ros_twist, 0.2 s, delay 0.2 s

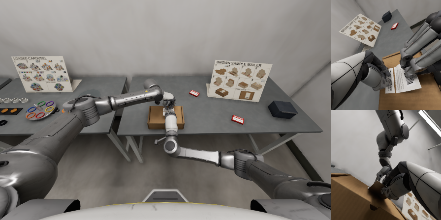R 596 -20 116, 84 -1 -55, 55 0 84, 0, tips 17 42 134, 25 56 135, 7 56 135, -12 50 131. L 675 -22 93, -1 3 -100, -37 93 3, 7, tips 17 -39 134, 24 -61 135, 6 -62 135, -11 -64 131. Base. Head 0 50. Camera 131 0 723, 64 0 -77, 0 -100 0

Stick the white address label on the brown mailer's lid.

right_twist: {linear: {x: 0.006, y: 0.000, z: 0.001}, angular: {x: -0.02, y: 0.61, z: 0.00}}
right_gripper: {position: 0.005}
right_thumb: {thumb_x: -0.006, thumb_y: -0.021, thumb_z: 0.000}
right_index: {index_x: 0.000, index_y: 0.021, index_z: 0.000}
right_middle: {middle_x: 0.000, middle_y: 0.021, middle_z: 0.000}
right_ring: {ring_x: 0.000, ring_y: 0.015, ring_z: 0.000}
left_twist: {linear: {x: 0.000, y: 0.000, z: 0.000}, angular: {x: 0.00, y: 0.00, z: 0.00}}
left_gripper: {position: 0.012}
left_thumb: {thumb_x: 0.000, thumb_y: 0.000, thumb_z: 0.000}
left_index: {index_x: 0.000, index_y: 0.000, index_z: 0.000}
left_middle: {middle_x: 0.000, middle_y: 0.000, middle_z: 0.000}
left_ring: {ring_x: 0.000, ring_y: 0.000, ring_z: 0.000}
cmd_vel: {linear: {x: 0.000, y: 0.000}, angular: {z: 0.00}}
head: {pan: 0.00, tilt: 0.00}
